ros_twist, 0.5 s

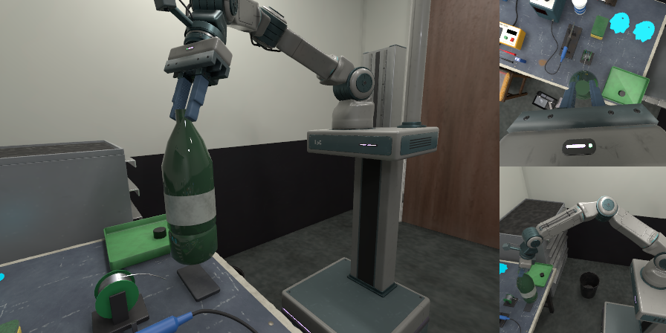R 766 149 1049, 39 16 -90, 41 -91 1, 25. Camera 910 553 1028, -55 -82 -18, -82 56 -4

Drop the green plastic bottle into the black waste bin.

twist: {linear: {x: -0.082, y: -0.052, z: 0.003}, angular: {x: 0.00, y: 0.00, z: -0.13}}
gripper: {position: 0.019}
